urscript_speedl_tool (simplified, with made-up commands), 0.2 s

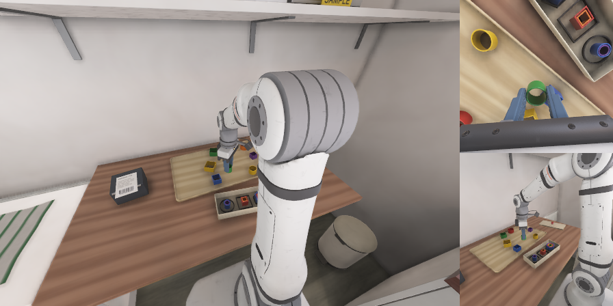R -6 468 496, 0 100 1, -40 1 -92, 32. Base. Camera 560, 0 62 78, 100 0 0

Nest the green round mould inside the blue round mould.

speedl(in_tool([0.091, 0.230, -0.002, -0.02, 0.01, 0.12]), a=5)
rq_move(187)
set_base([0.000, 0.000, 0.00])
